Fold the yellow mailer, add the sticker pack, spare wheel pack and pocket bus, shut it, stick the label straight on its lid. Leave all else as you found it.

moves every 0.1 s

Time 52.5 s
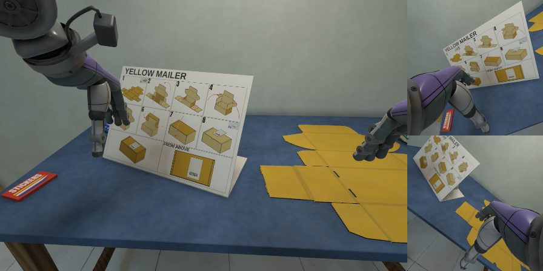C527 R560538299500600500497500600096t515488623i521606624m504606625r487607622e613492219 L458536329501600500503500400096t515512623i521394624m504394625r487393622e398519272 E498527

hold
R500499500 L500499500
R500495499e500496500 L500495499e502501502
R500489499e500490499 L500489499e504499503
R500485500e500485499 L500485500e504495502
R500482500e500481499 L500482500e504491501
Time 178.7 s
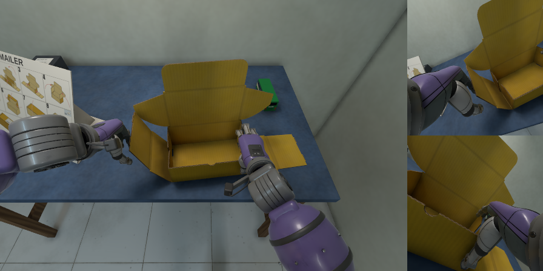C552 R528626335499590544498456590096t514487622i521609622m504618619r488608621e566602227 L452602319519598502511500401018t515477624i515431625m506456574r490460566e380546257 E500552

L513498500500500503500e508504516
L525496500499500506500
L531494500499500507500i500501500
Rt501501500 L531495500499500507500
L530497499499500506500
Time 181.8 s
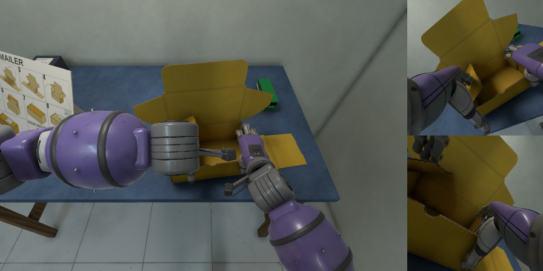C552 R528626335499590544498456590096t514487622i521609622m504618619r488608621e566602226 L489605317501600500509500400096t515510624i522394624m504395625r488395621e416562289 E500552

L494511502500518500500t500493501i499508501m500505500r500506500
L493511503500519500500m500505500r500505500
L493508504500519500500t500496500i500499500m500501500
L493505506500518499500t500490501i500503501m500502500
L493503507501519499500t501485501i500507501m500504500
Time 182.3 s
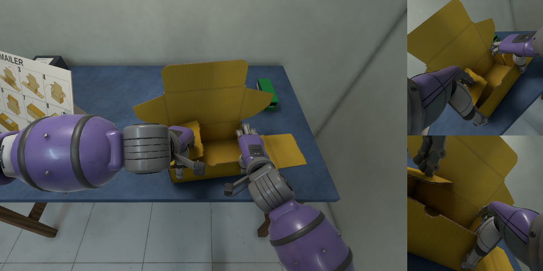C552 R528626335499590544497456590096t514487622i521609622m504618619r488608621e566602227 L486610318501600500475501403082t515499625i520402626m504402625r488403621e404558283 E500552

Rt501502500 L493502508501519499500t500504500i501502500m500502501e482485493
L494503507501518499500i501500499m500501500e484486494
L494503506502518499500e486488492
Rt501502501 L494503506503518498500
L494504506503518497500i500499500
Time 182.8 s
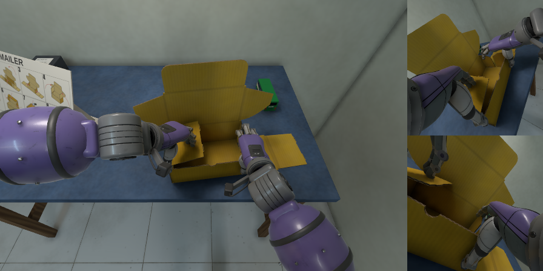C552 R528626335499590544497456590096t514487621i521609622m504618619r488608621e566602226 L483611322504600504443505418082t515502625i521405625m504404625r488403621e396551279 E500552

L494505506504518496500i500498500
L494505506505517495500i500499500
L495506506505517494500
L496506507504517493500
L497505506504515494500
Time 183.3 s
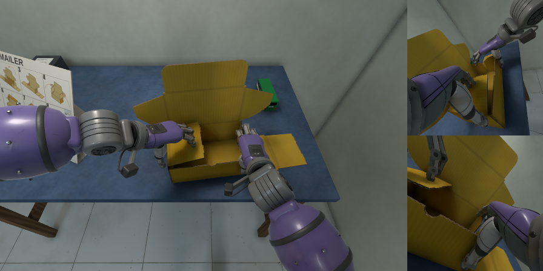C552 R528626335499590544498456590096t514487622i521609622m504618619r488608621e566602227 L480613325516598509420518443083t515502625i521403625m504405625r488403621e391546275 E500552

L498503505503509496500
L499503503501507497500e503485509
L499503503501506498500m500499501
L499503502501506498500e505485510
L499502502501506497500e505488508
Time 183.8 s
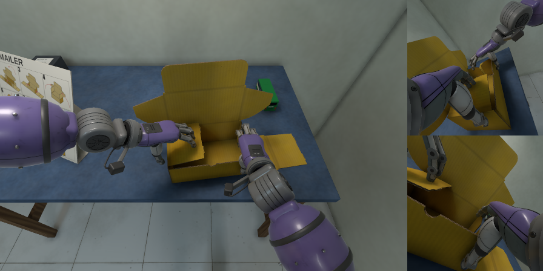C552 R528626335499590544498456590096t514487622i521609622m504618619r488608621e566602226 L480614327524597510414526456084t515502625i521403625m504404626r488403621e392538279 E500552

L499503505501507498500i500501500
L500503506501509498500
L499503504501511497500
L498502506501514496500
L499503508501517497500
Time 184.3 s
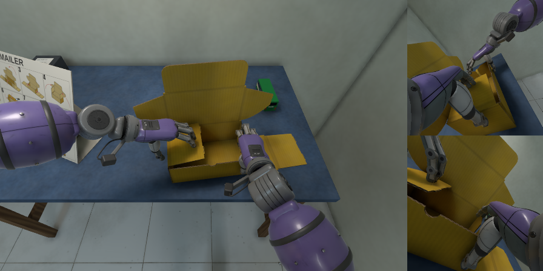C552 R528626335499590544498456590096t514487622i521609622m504618619r488608621e566602227 L479616330531595507409531473083t515502625i521404625m504404626r488403621e393550276 E500552

L500503506501513497500m501500499
L501502503501506499500
L500501501
hold
hold
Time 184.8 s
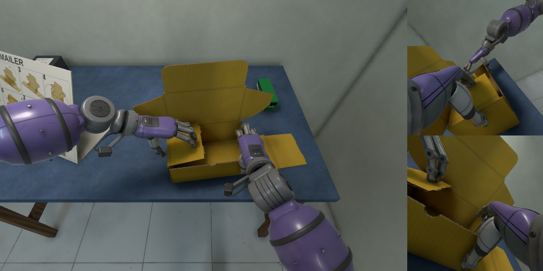C552 R528626335499590544498456590096t514487622i521609622m504618619r488608621e566602227 L479616331533594505407534484084t515502625i521404625m505403625r488403621e395554277 E500552

hold
L502509501499502500500t500498500i500505501m500504501r500504500
L503517502499504500500t500496500i500506501m499506501r500506500
L502518502500503501500i500505500r499506500
L499515501t500497500i500503500m500505500r499506500
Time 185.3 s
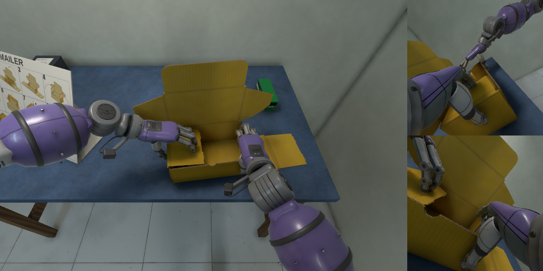C552 R528626335499590544498456590096t514487622i521609622m504618619r488608621e566602226 L480622332533594503406533488075t515499625i521410626m504408626r487410621e398558278 E500552

L497513500500500501500t500497500i500503500m500505500r500506500
L497512500t500501500i499500500m500500499
L497510500500500501500t500494500i500503500m500501500
L497510500500500502500
L497509500t500494500i500504500m500502500
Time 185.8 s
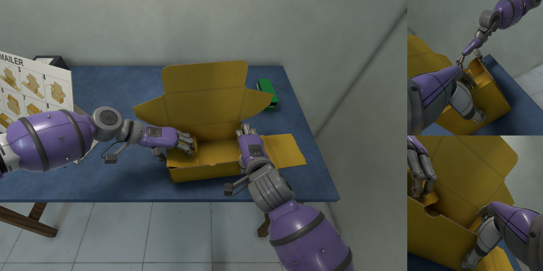C552 R528626335499590544498456590096t514487622i521609622m504618619r488608621e566602227 L478628331531595503406531488067t515493625i521412625m504411625r488414621e400560277 E500552

L497507500t500495500i500506500m500504500r500503500
L497505500500500501500t500496500i500506500m500504500r500504500
L498505500t500496500i500506500m500504500r500504500
L497504501500500501500t500496500i500506500m500504500r500505500
L496503500t500496500i500506500m500504500r500501500
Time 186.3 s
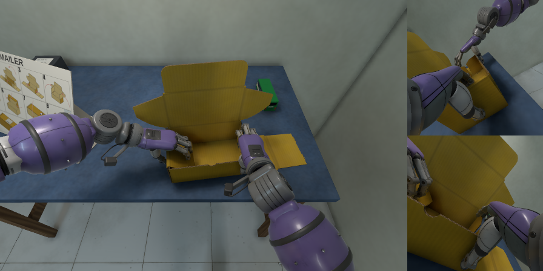C552 R528626335499590544498456590096t514487622i521609622m504618619r488608621e566602226 L477630331530595503405530488055t515487625i521417625m504416625r488419621e400561277 E500552

L497502500500500501500t500496500i500506500m500504500r500501500
L497503500t500496499i500507499m500504499
L497503500499500501500t500496499i500507499m500505499
L496502500t500496500i500507500m500505500r500501500
L497501500500500501500t500496500i500507500m500505500
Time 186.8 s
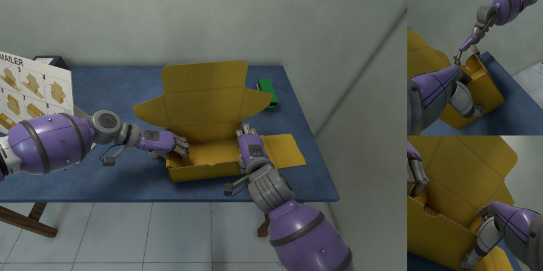C552 R528626335499590544498456590096t515487622i521609622m504618619r488608621e566602226 L475631331529596502405529488044t515480624i521422625m504421625r488420621e400561277 E500552

L497501500t500495500i500508500m500505500r500501500
Rt500502500 L497500500500500501500t500493499i500508499m500505500r500501500
Lt501492499i500509499m500506500
Lt501492498i500509498m500506499r500502500
R500500500500500500500t500502501 Lt501491498i500509499m500506499
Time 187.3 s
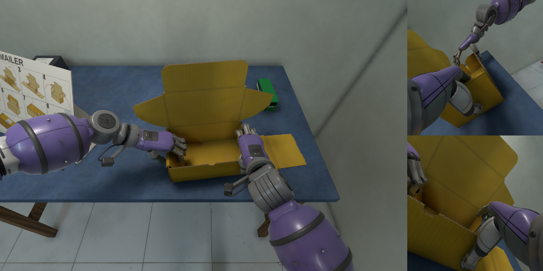C552 R528626335499590544498456590096t515488621i521609622m504618620r488608621e566602226 L474632331527596502405527488029t516474623i521430625m504429625r488421621e399561277 E500552

Lt501490498i500509499m500505499r500502500
Lt500489498r500502500
Rr500499501 L501500500t501487497i499508498m500504499r500502500
Rm500495502 Lt501487496i499508498m500505499r500502500
Lt501486496i500510498r500502500
R500503500498500500500t501500500 L500499500t501484495m500505499r500503500
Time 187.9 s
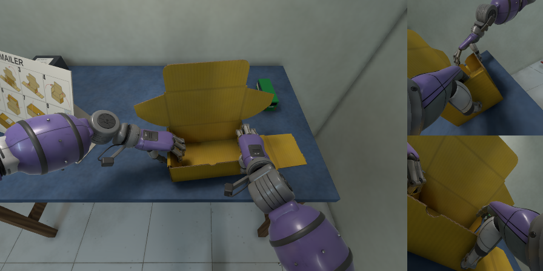C552 R528626335499589545498455589096t514488622i521609622m504616620r488607621e566602226 L474632331527596502405527488021t515470623i521434625m504434624r488424621e399561277 E500552

R499506500497500501500t501499500i500501500 L499498501501499501500t501483495i500511497
R499507500497500501500t501498500m500495502 L498498501t501481494i499512496m500506498r500503500
Rt501497499i500501500m501495502r500505497 L498500500t502480494i499513496m500507498r500503500
Rt500495498i500502499 L498501500t502480493i499514496m501508498r500503500
Rm501493503 Lt502479492i500515495r500503499
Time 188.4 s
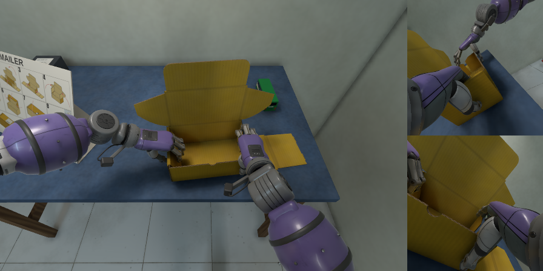C552 R527626335499590544498456590096t515485621i521610622m504618620r488610620e566602226 L474631331527596504405527487020t515469623i521434625m504433625r488429621e399560276 E500552

Rt500498499m500491504r500502499 L498500500501500497500
Rm500490504 L497500500501500493500t503478492i499517495m500510497r500503500
Rm500489504 L497500500501500490500t503477491i499518494m500510496
Rm501487504 L497501500501500488500
Rm501486504 L498501500501500491500t503476490i499519493m500511495r500503499
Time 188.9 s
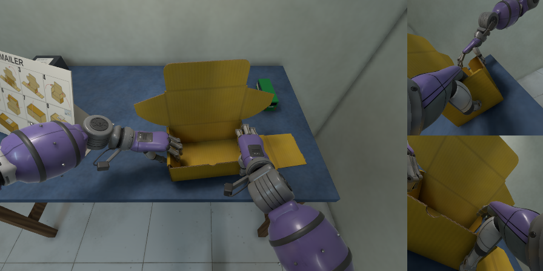C552 R527626335499590544498456590096t515482620i521611621m503618620r488613618e566602226 L473631331539592505409539488017t515467623i522435626m504434625r488432621e399565272 E500552

Rm501485504 Lt503474490i499520493m500512496r500504499
Rm501484504
Rm500484504
Rm500483504 Lt503473489i498515494m501508496
Rm500482504
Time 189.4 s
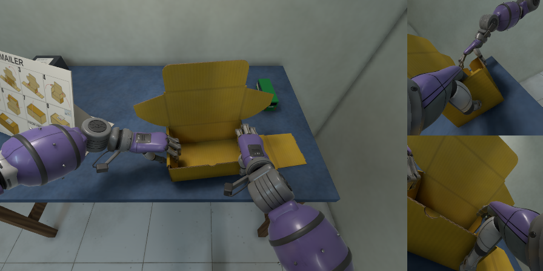C552 R527626335499589545498455589096t515482620i521611621m504617621r488613618e566602226 L473631331541591505410541487014t515467623i521439625m504438625r488436620e399566272 E500552

Lt501484495i499507499m500504501r500503501
Rm501481504 Lt500485498i500513495m500512494r500512495
Rm501481504 Lr500512495
Rm500480504 L500499500i500511495r500512495
Lt501483496i500506498m500504498r501511494
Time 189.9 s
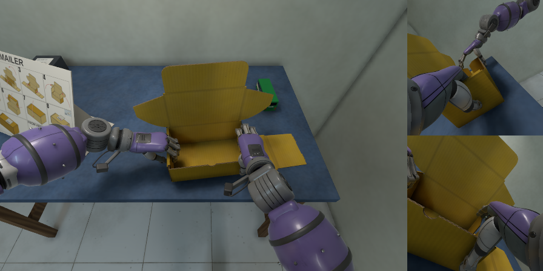C552 R527626335499589545498455589096t515482620i521611621m504615621r488613618e566602226 L473631331541591505410541488008t514469625i521446622m504446621r487444618e399566272 E500552

Rm500480504 Lt501482496m500505497r502511494
Rm500480504 Li500506497
Rm500479504 Li500507497m501506496
hold
R501508499
Rm500479504
Rt501501500m500478504
hold
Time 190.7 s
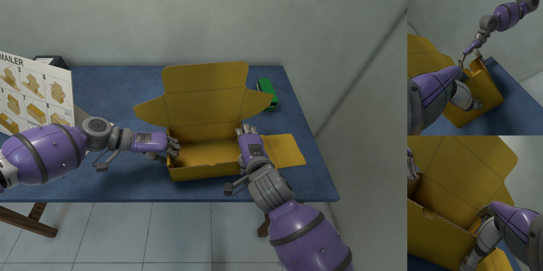C552 R527626335499589546497454589096t516483620i521611621m504613622r488613618e566602226 L473631331541591505410541488008t515469626i522446622m504446621r487445617e399566272 E500552

hold
R501508499
R501508501t499500500
R501509502t499499500m501478503 L500501500501500500500
R501509502m501479503 L500504500500500502500
R501510503 L501506501500500504500
R501510503 L501508501500501504500
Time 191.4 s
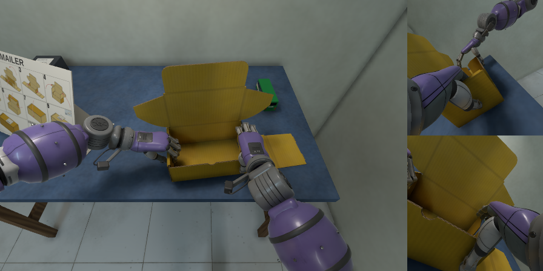C552 R528625337499589546497454589096t515482620i521611621m504609622r488613618e566602228 L473632332536593505408537489007t515469626i522446622m504446621r488445617e399565274 E500552

Rm500482503 L500508500500500503500
R501511502m500483503
Rm500484503 L500505500499499501500
Rm500485504 L501501500499500503500
Rt499501501m500486504 L501500500
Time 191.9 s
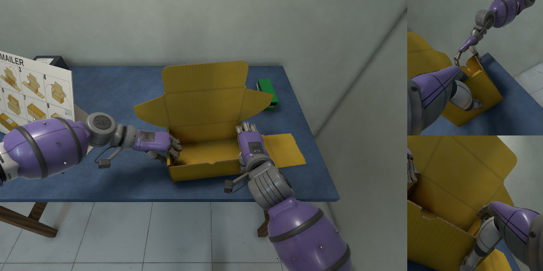C552 R528625337499589547497453588096t515481620i521611621m504609622r488613618e566602228 L473632331531595504406532489007t515468626i522446622m504446621r488446617e399563275 E500552

Rm500487504
hold
Rt500502500m501487503
Rm501488503 L499501502500499500500
hold
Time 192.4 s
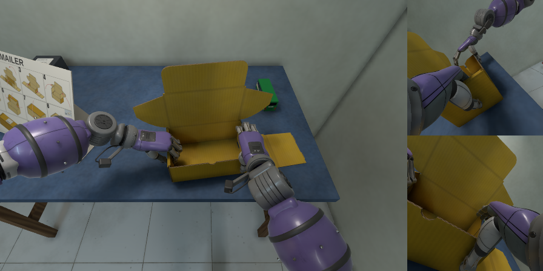C552 R528625337499589546498454589096t515482620i521611621m504609623r488613618e566602228 L473631331530595504405531489007t515468626i522446622m504446621r488446617e399563275 E500552

Rm501489503
Lt499491498i500498501m500497502r500501500
Rm500490503 Lt497511499i500494500m500493499r501493500
Rm500489503 L500501501t499509498i499494500m501493499r502494499
Rt501500500 Lt500509498i498494500m501493499r502494499
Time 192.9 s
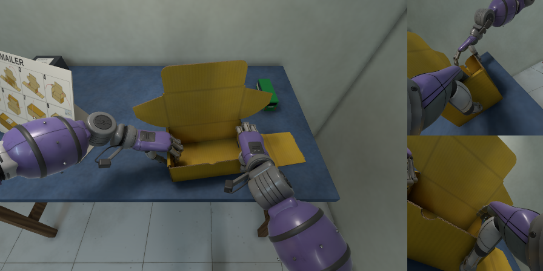C552 R528625337499589546498454589096t515483620i521611621m504611623r488613618e566602228 L473632331530595504406531489021t514476625i521440622m505439620r489440616e399563275 E500552

Lt499507499i499494500m500491502r501491501
Rm501489503 Lt498501500i500490501m499489503r499488504
Lt499497500i501488502m499490503r498490503
Rt500499500 Lt500495500i500492502m500494503r498494503
Rm501489502 Lt500496500i500496502m500498502r499497502
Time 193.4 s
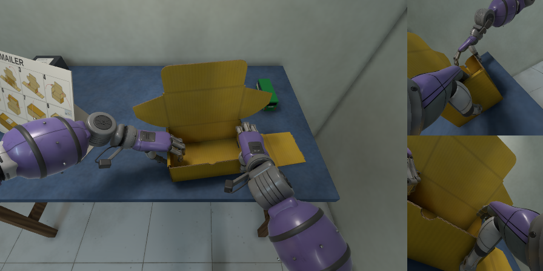C552 R528625337499589546498454589096t515482620i521611621m504612623r488613618e566602228 L473632331531595504406531488034t513475624i521426625m504426625r487426621e399563275 E500552

Rm501489502
hold
Rm500489503
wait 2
Rt500501500 L500503502
Rm501489503 L500508503
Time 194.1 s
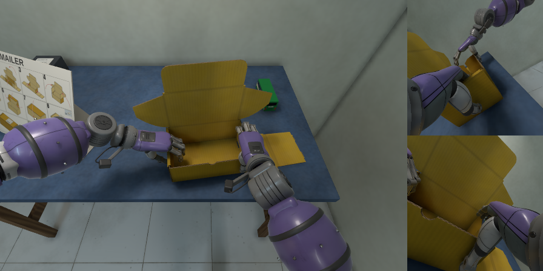C552 R528625337499589546498454589096t515482620i521611621m504612622r488613618e566602228 L473632331531595504406531489033t513474624i521426626m504426625r487426622e399563275 E500552

L500511504500499500500
L500511504e505503503
L500510503500499500500
L500508502
L500507501i500501500
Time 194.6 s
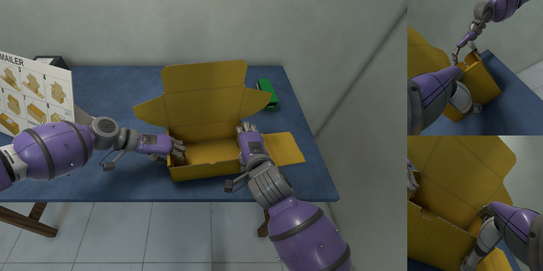C552 R528625337499589546498454589096t515482620i521611621m504613622r488613618e566602228 L473637333531595505406531487033t513474624i521426626m504426625r487426622e401565276 E500552

L500508501
L500510500
L499512500i500501499
L499513500i500500499
hold
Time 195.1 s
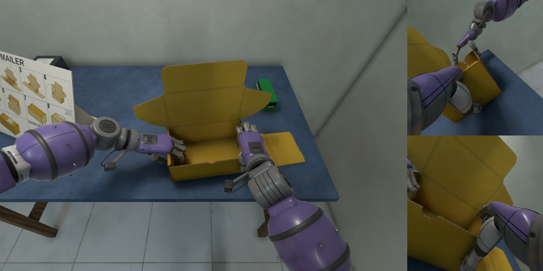C552 R528626337499589546498454589096t515482620i521611621m504613622r488613618e566602229 L474637334531595505406532487032t513474624i521427625m504426625r487426622e402566276 E500552

Li500498500
Li500498501
L498512499499500501500r500500499
Rm500488503 Li500501501
Li500502501
Rm500487503 L499507499499500502500i500503501
L498500498499499503500i500503500r500500501
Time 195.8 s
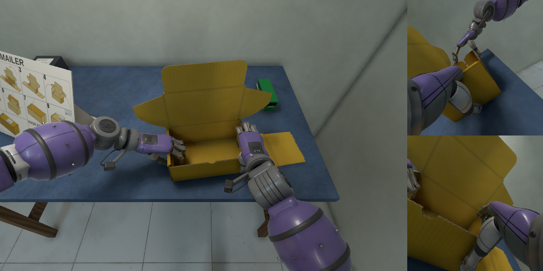C552 R528625337499589546498454589096t515482620i521611621m504613622r488613618e566602228 L473637333530595505406530486032t513474624i521427627m504426625r487426621e402565276 E500552

Rm501487503 L499493498499498503500i500502499
L500487499499498503500i500497499
L500483500500499503500i500496499
L500484499500499503500i500498499
R500509500 L500489500499499502500
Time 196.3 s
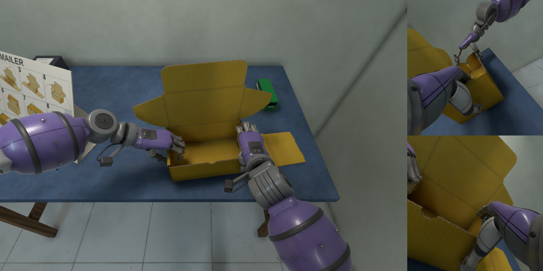C552 R528625337499589546498454589096t515482620i521611621m504612622r488613618e566602228 L473629332524597505404525483033t513474624i521425625m504426625r487426622e398559276 E500552

Li500501500
hold
hold
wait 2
L499501501
hold
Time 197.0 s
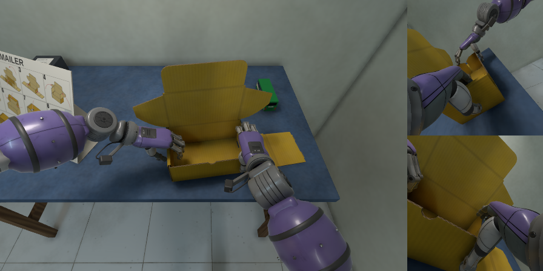C552 R528625337499589546498454589096t515482620i521611621m504612622r488613618e566602228 L473629332524597504404524483033t513474624i521426625m504426625r487426622e397558276 E500552

Rm501489504
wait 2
R500509502 L501501501500500502500t502500500m500501500r500501500
R500509503 L501500502499500503500t502496500i500504500m500505500r500505500e501492506
R500510504 L501500502499500502500r500505500
R500510504 Li500504500m500505500r500505500
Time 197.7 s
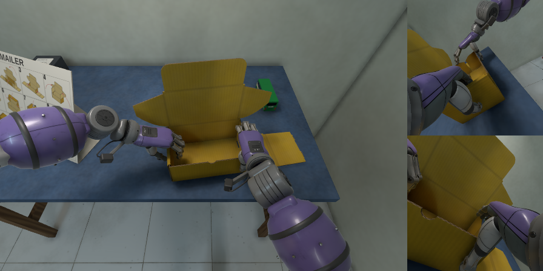C552 R528625338499589546498454589096t515482620i521611621m504612623r488613618e566602229 L473629332521598504404521483026t515471624i521429625m504430625r487430622e397556278 E500552

R500510503 L500501500t500497500i500503500m500505500r500505500
Rm500488502 Li500503500m500505500r500505500
Lt500497500i500504500m500505500r500505500
Lt500497500m500505500r500505500
Lt500497500i500503500m500505500r500505500
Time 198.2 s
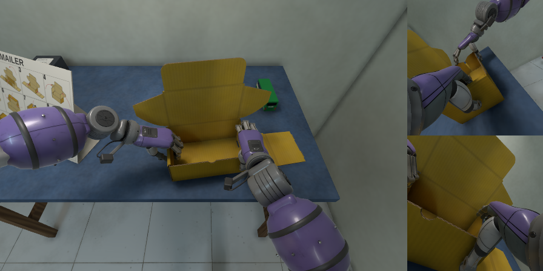C552 R528625339499589546498454589096t515482620i521611621m504612622r488613618e565602229 L473629332521598504404521483017t515467624i521434625m504437625r487437622e397556278 E500552

Lt500497500i500504500m500505500r500506500
Lt500501500m500505500r500506500
Lt500502500i500504500m500505500r500506500
Li500504501m500501500r500500499
Li500504500
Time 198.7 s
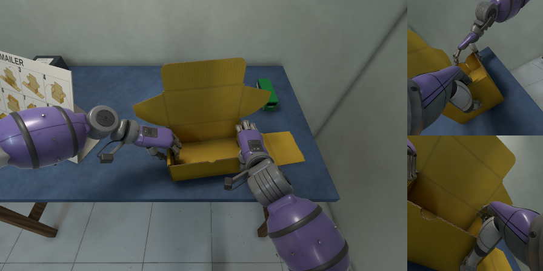C552 R528625339499589546498454589096t515482620i521611621m504612622r488613618e565602230 L473629332521598504404521483011t515468624i521440625m504444626r487443622e397556278 E500552

Li500505500
Rt500501501m501489504 Li500506500
Li500505500
Lt501493498i500504498m500503499
Lt502481494i499510495m500506497r500502499
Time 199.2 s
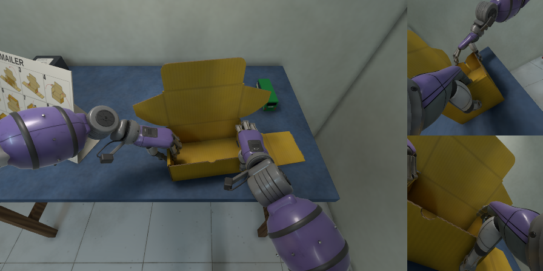C552 R528625339499589546498454589096t515482620i521611621m504613622r488613618e565602230 L473629332521598504404521483008t515467624i521445626m504443626r487442621e397556278 E500552

Rt501501500 Lt503471488i499516492m500509496r501503499
R501509500m502488503 Lt504471487i499518492m501509496r501504499
R501505496m502487503 Lt504471487m501510496
R502499491m501487503 Li495518491m501510495
R502489489 Lt500470486
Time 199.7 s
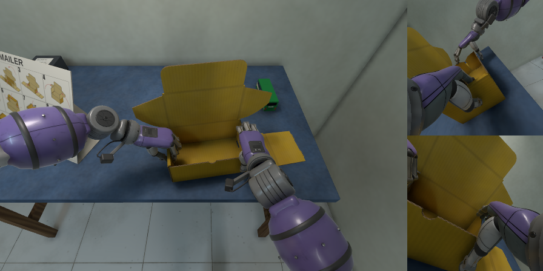C552 R528625337499589545498455589096t516482620i521611621m505612623r488613618e566602228 L473629332521598504404521483004t518464624i528446625m505445625r488443621e397556278 E500552

R503481490 Lm500509495
R504475492t499499500m499505499
R507473492498500500500m499510498 L501500501500500500500
R512480493496501500500m499510498 L500500501
R509493496m500505498 L500500500500501500500
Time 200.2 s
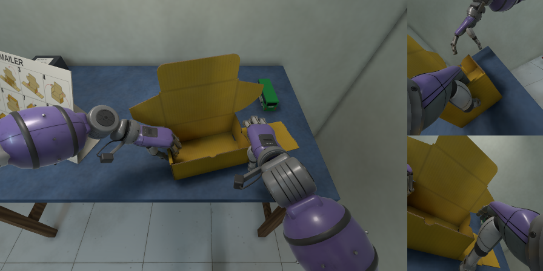C552 R532613331499592540498460592096t515482620i521612621m504610623r488613618e571600228 L473629332521598504404521483003t514463623i516445625m504445625r488445621e398556278 E500552

Rm500502499
hold
R501500500
R514495496496501500500 L500500501500501500500t504472487i503520491
R530491490491502500500 L499500502500503500500
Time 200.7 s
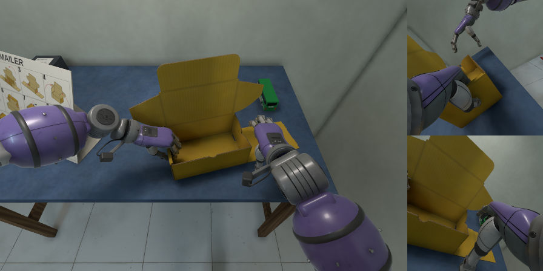C552 R537611330499594535500465594096t515481620i521612621m504612622r488613618e574599229 L473629332521598503403521485003t516463623i520444625m505445625r488445621e398556278 E500552

R539489488488503500500 L499499502500505500500
R541488488487503500500 L500500501500505500500
R542491490487502500500 L499500502500504500500t501472487i498519491
R544498492488502499500 L499500503500505500500
R544510498490501499500 L500500504500505500500
